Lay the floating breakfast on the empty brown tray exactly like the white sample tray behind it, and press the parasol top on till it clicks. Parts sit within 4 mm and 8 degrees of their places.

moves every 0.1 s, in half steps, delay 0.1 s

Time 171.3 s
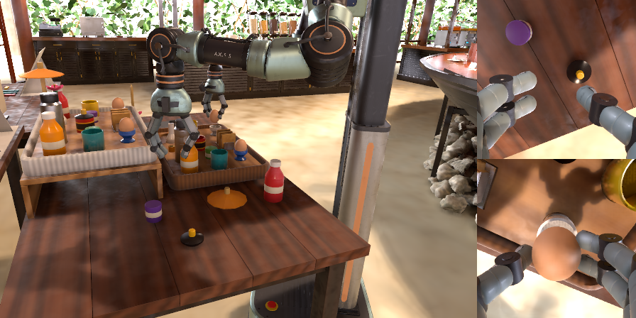C521 R478593609500600500421500561035t500473646i512524647m488525647e557534599 L465572443500600500599500487035t500526645i512475647m488475647e543515426

R508516510 L525560478t500498500m500503500
L531578471t500497500
R502498501500500500500 L532588467500502500500t500501500m500499500
L532590465t500500501m500500501
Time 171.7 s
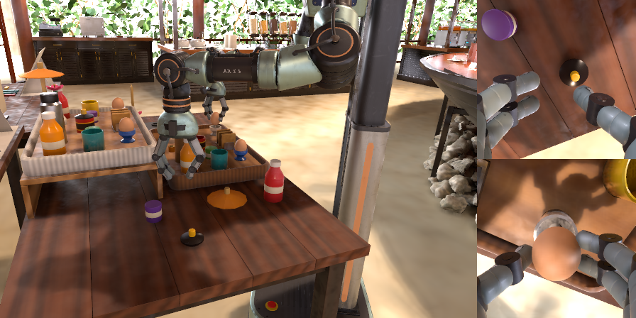C521 R479596611499600499422500562035t500473646i512524647m488525647e558534600 L469586438500600500599500487029t500523645i512478646m488477647e547515427

L532588465t500501500m500500501
L534588468m500501500
L526568474499502502500
L521548483
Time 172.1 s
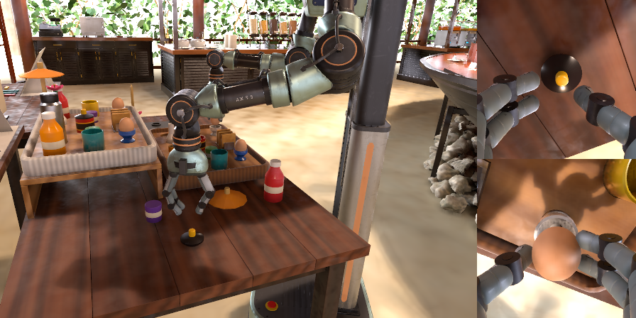C521 R479596610499600500422500562035t500473646i512524647m488525647e558534600 L475602431501600500599499486029t500524645i512478646m488477647e550518430

L511522491
hold
hold
hold
hold
